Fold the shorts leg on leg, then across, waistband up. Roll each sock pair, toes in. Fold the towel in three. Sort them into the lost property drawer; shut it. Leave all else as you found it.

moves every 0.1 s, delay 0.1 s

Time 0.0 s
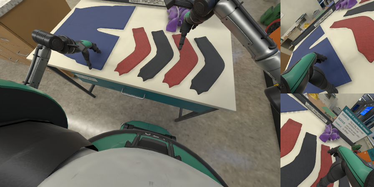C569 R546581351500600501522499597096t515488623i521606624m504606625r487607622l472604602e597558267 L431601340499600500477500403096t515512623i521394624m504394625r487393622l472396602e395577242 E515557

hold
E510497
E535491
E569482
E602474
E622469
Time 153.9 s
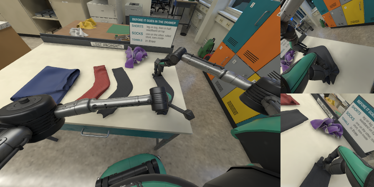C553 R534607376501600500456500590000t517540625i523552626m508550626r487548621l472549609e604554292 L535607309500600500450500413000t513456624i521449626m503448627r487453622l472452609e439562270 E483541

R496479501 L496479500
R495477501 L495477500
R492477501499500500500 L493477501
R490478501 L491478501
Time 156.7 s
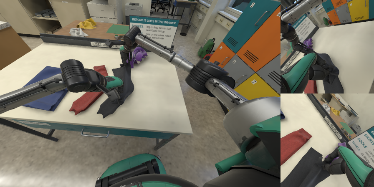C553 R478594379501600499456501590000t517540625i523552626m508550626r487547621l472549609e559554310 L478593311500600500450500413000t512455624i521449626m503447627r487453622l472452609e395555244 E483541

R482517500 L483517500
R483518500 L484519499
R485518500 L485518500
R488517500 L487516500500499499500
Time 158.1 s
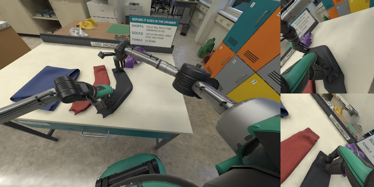C553 R468606379501600500457501590000t517540625i523552626m508550626r487547621l472549609e549557308 L469605311500600500450500413000t512455624i521449626m503447627r487453622l472452609e391558235 E483541

R499502500500499500500 L500502499
R499502500 L500503499
R500502500500500501500 L500503499
R500502500 L500503499
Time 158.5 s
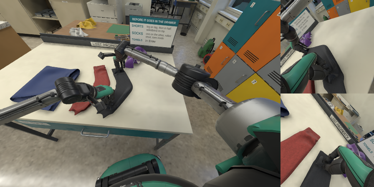C553 R467607379501600500456501590000t517540625i523552626m508550626r487547621l472549609e548557308 L469607311500600500450500413000t512455624i521449626m503447627r487453622l472452609e391558235 E483541

R500502500 L501503499
R500502500
L500501500
hold
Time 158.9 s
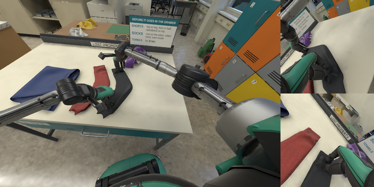C553 R467607379500600500456500590000t517539625i523552626m508550626r487547621l472549609e548557308 L469607310500600500450500413000t512455624i521449626m503447627r487453622l472452609e391559235 E483541

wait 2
Rt503539479i496478490m497489494r500501501l500501500 Lt507466481i498520490m502513493r500499500l500499500
Rt501521490i498494497m496500497r499510502l497510502 Lt505484492i499505497m501501497r499488502l498491502
Rt499491498i499517501m497520500r499523502l497521502 Lt503515501i500481502m499487499r499478502l498474502
Rt499473499i500527499m500532501r500527500l500527500 Lt503527501i500470501m498476499r500471501l499472500
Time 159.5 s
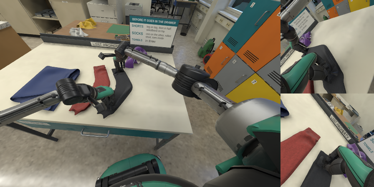C553 R467607379500600500456500590000t515541624i522556626m504556625r486558623l470560611e548557308 L469607310500600500450500413000t512456623i521445626m505443626r486442623l470440611e391559235 E483541

Rt500468500i499525499m501525500 Lt503535501i499474500m499478499r501481499l502476498
Rt500479500i499523497m501518498r502509499 Lt500524499i499479496m500485499
Rt500490499i499514497m500510498r501507499l502507499 Lt499510499i499487496m500493499r501494498l502494499
Rt500496500i500504499m500503500 Lt500501500i500494498m500497500r500495499
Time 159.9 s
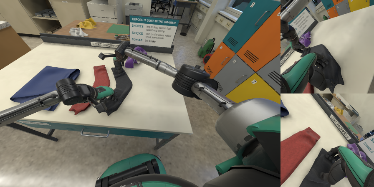C553 R467607379500600500456500590059t515512624i521586624m504584624r488579622l472580610e548557308 L469608310500600500450500413056t515489624i520414624m504420625r488422622l472416610e391559235 E483541

Ri500497501m500498501 Li501503501
Ri500494502m500496501 Lt500499500i501506502
hold
Rt500501500 L500500499
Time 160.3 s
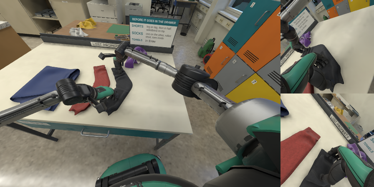C553 R467607379500600500456500590058t515509624i521582625m504582625r487582622l473583610e548557308 L469607310500600500450500413054t515488624i521418625m504419625r487418621l473416609e391559235 E483541

L499500498
R499500501t500502500 L498500497
R499500502 L498499497
R499500502t499502501 L498499497
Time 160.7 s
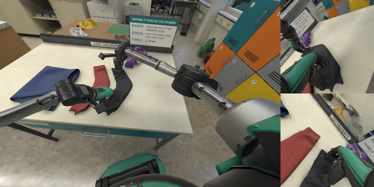C553 R467608379500600499456500590056t515511624i521581625m504581625r487582622l473583610e548557308 L468607309500600500450500413054t515488624i521418625m504419625r487418621l473416609e390558234 E483541

R499500502t499502501 L499500497
R499500502 L499500497
R499500503t500502500 L499500498
R499500503 L499500498
